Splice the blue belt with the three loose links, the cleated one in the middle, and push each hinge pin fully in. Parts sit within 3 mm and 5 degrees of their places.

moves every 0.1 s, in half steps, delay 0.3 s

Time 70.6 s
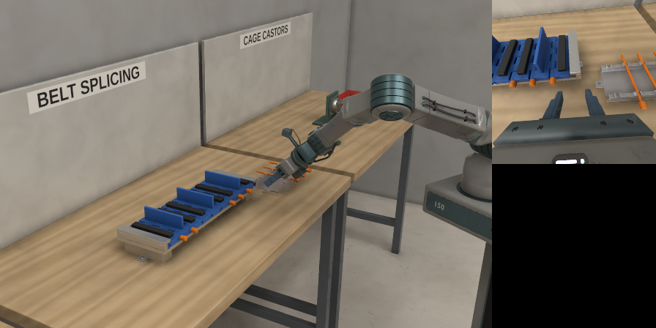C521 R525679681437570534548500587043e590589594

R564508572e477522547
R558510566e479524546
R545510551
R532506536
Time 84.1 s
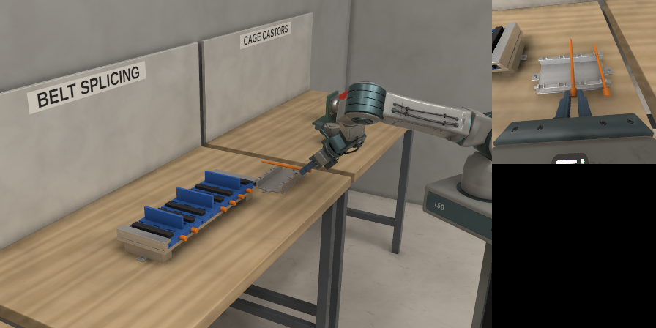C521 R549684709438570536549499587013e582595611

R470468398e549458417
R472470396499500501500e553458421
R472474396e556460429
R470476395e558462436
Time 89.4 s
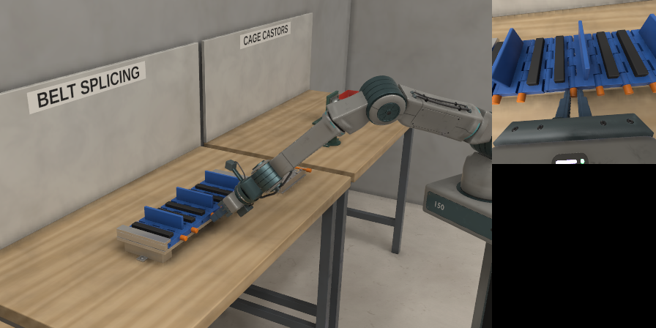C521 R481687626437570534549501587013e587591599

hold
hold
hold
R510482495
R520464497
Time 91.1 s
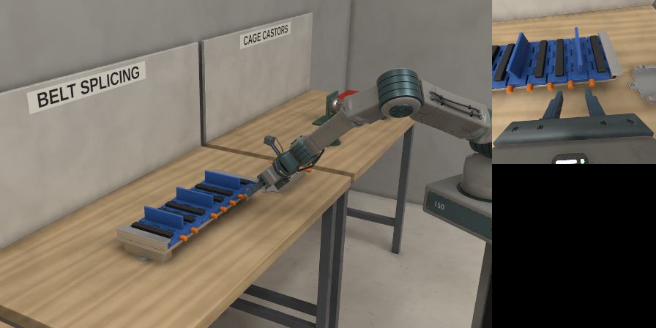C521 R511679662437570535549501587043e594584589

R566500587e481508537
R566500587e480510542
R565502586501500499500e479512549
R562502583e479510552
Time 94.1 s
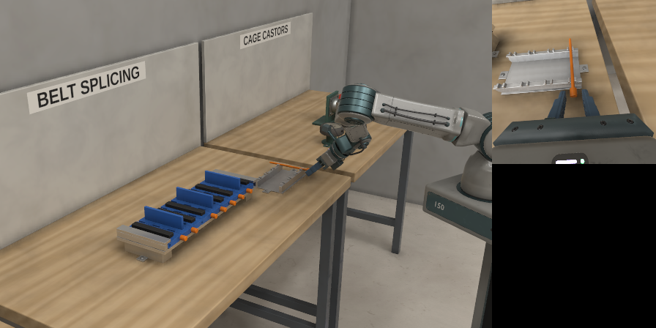C521 R558693731437570535549500587031e579604637

hold
hold
hold
hold
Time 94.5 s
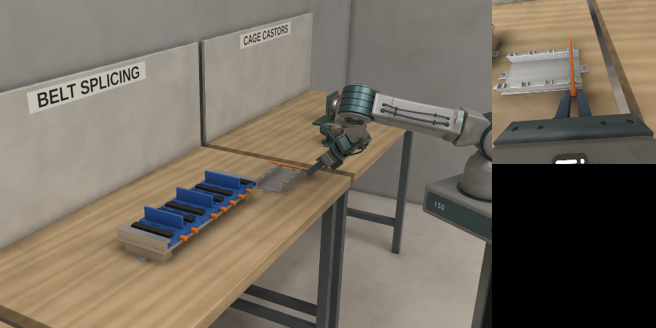C521 R558693731437570535549500587012e579604638

R500478497
R497460489
R486452457e506458447
R475462424
R468468403
R467470398
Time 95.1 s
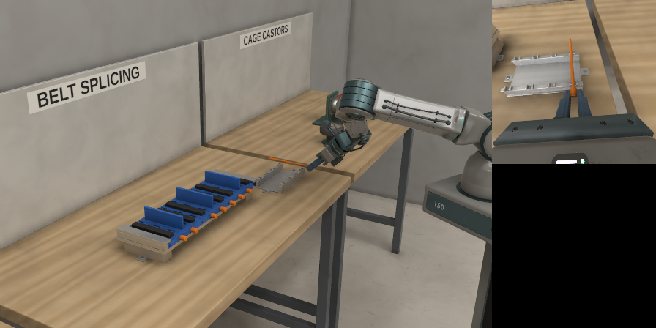C521 R557687728437570535549500587012e580598633

R466472396e524462399
R465472395
R465474395
R466474396
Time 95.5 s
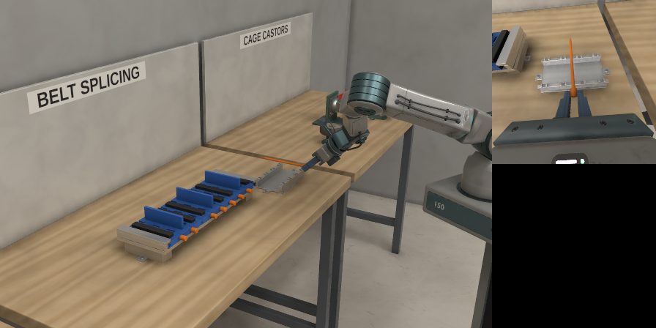C521 R550680707437570535549500587012e584590614

R466474396
R466474396e552464419
R466474396e554468422
R466476396
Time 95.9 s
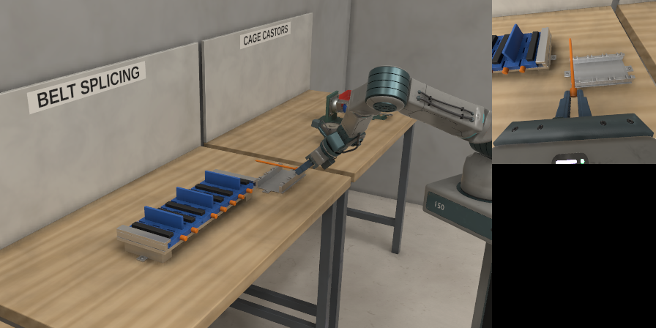C521 R543675686437570535549500587012e592581596

R465480395
R463484394
R463490394
R466496393
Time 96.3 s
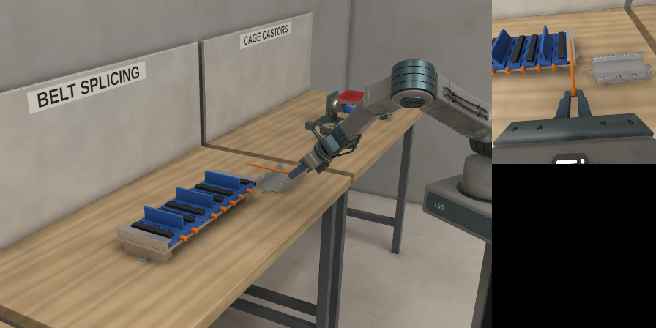C521 R536670665438570535549500587012e603575582

R466504393
R465512395
R463522396
R463530396e516530460
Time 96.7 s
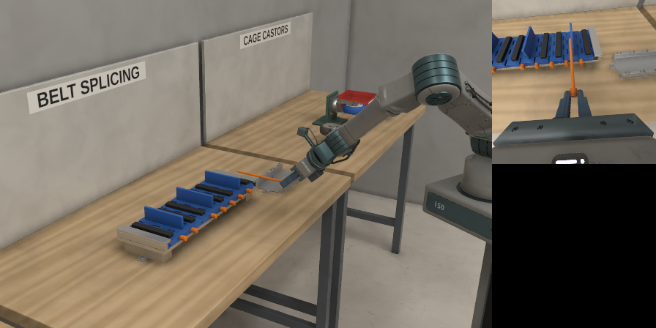C521 R529669643437570535549500587012e612572573

R465534398e510538460
R467538398
R468540400
R466542402
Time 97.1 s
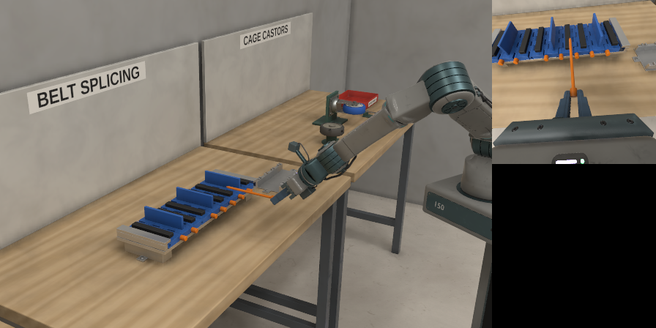C521 R522675622438570535549500587012e616577565

R466538408
R470536422
R470528453
R470522482
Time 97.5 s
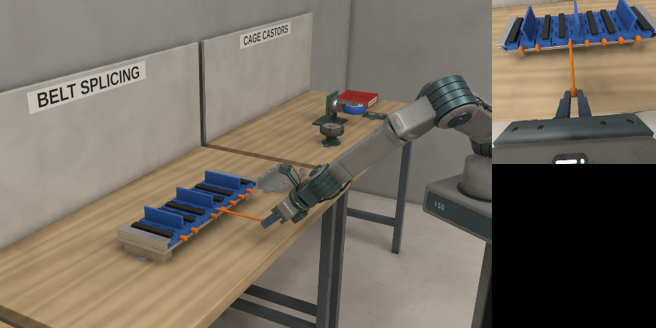C521 R515683602438570535549500587012e615583562

R480510501
hold
R500498500
R500500500
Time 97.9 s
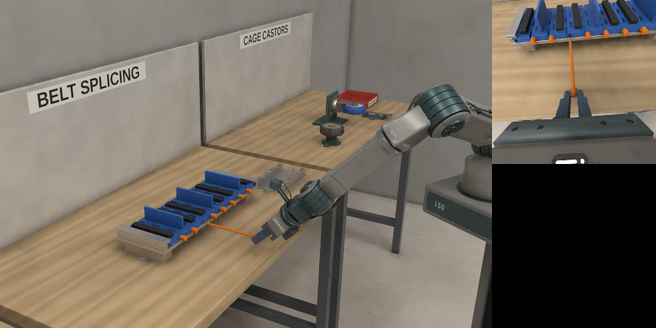C521 R510688596438570535549500587012e611587563

hold
hold
hold
R492498506
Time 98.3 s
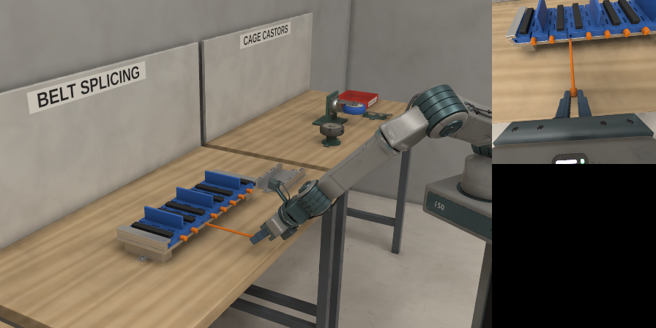C521 R510687596438570535549500587012e611587563

R483498509
R478498512499500501500
R476500513
R467500518
R455500524
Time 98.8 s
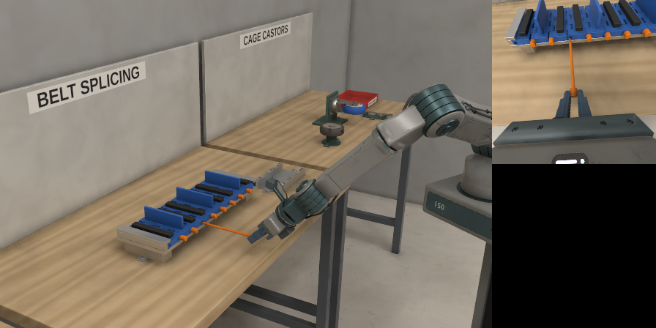C521 R507687598437570535549500587012e609587565

R446500528
R441498533
R441498533
R439498533
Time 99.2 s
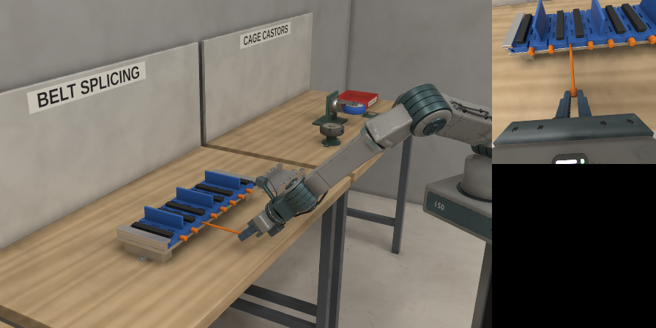C521 R499687602437570535549501587012e602589572

R440500531
R441500533
R444500530
R448500528
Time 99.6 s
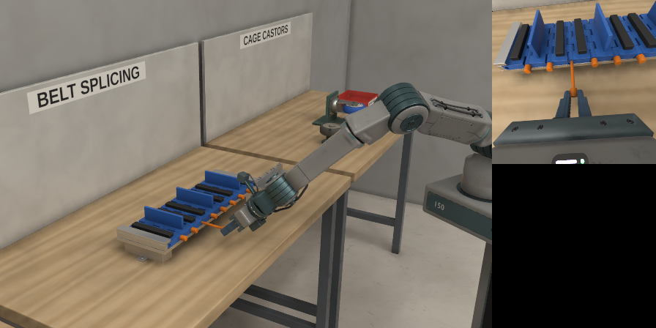C521 R487687609437570535549501587012e593592584

R461500521
R475500515
hold
R496500502
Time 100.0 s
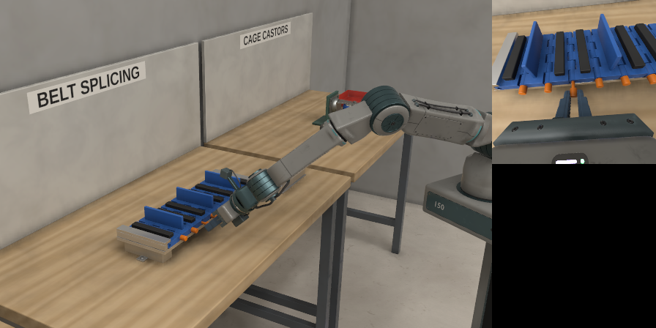C521 R477687614437570535549501587013e587596595

hold
R500500500
hold
hold
hold
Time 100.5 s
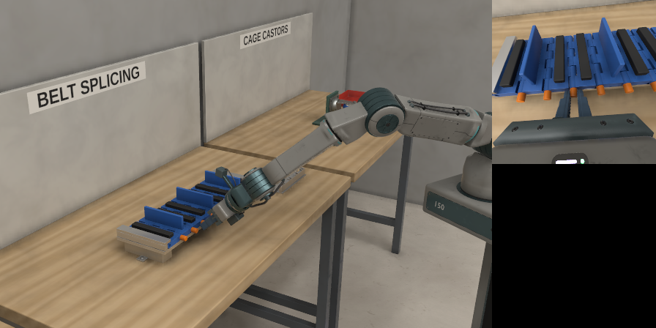C521 R475687615437570535549501587013e586597596

R500500500500500500516
hold
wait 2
R504492498
R511478494
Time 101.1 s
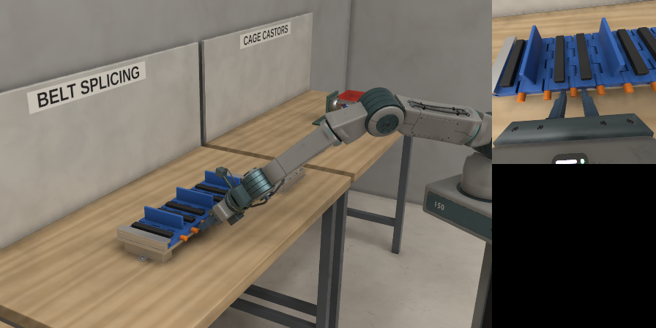C521 R475687615437570535549501587029e586597596

R522458491
R532440492
R540426496500500500540
R542418502500502500540
R542422502499502499540
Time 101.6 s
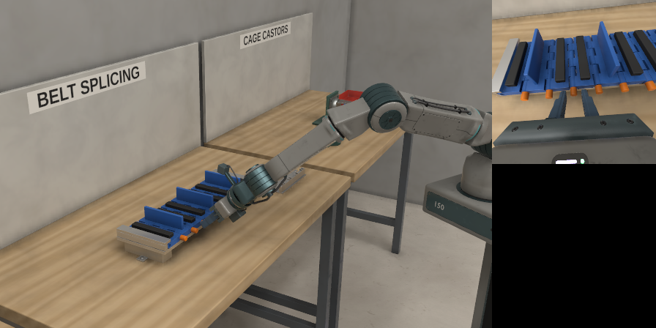C521 R478682614437570534549501587029e589589594

R538430503499500499540
R531444502501500499534
R521460501
R514478500
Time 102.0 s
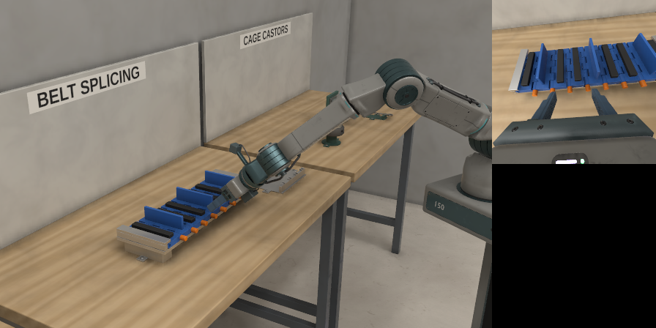C521 R486666614437570534549502587091e597574594

hold
R501498501
hold
hold
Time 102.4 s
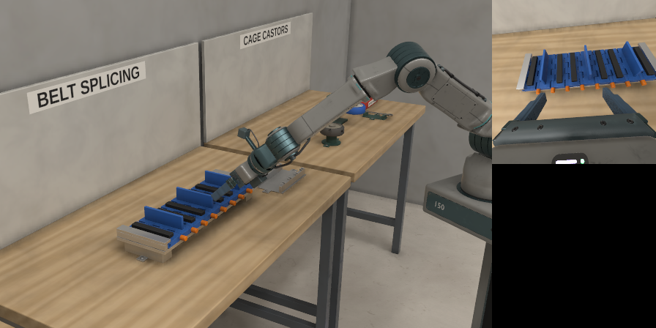C521 R490659614437570535549501587110e601569594

hold
hold
hold
hold
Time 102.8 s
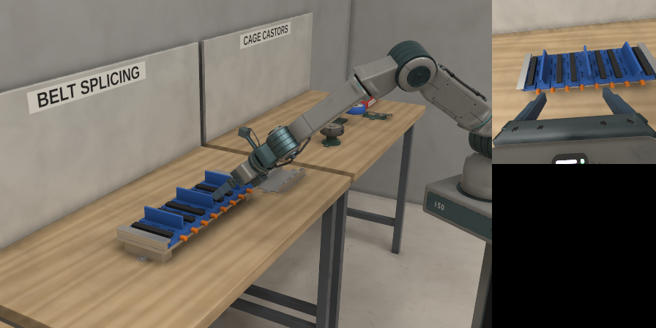C521 R490658614437570535549501587110e601569594

hold
hold
hold
hold
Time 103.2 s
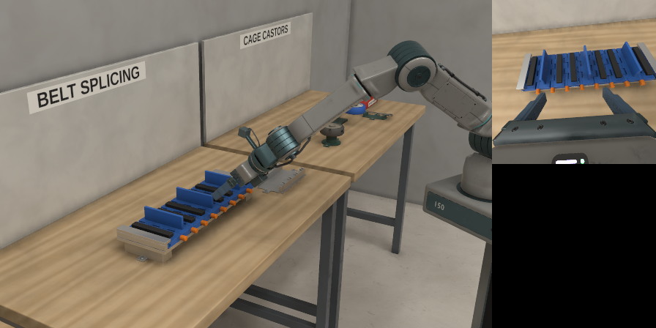C521 R490658614438570535549501587110e601569594

hold
hold
hold
hold
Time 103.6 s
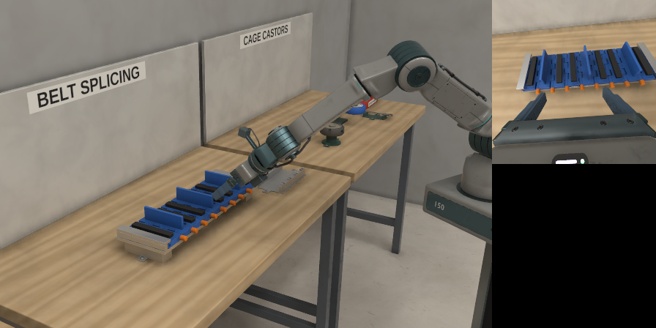C521 R490658614438570535549501587110e601569594

done
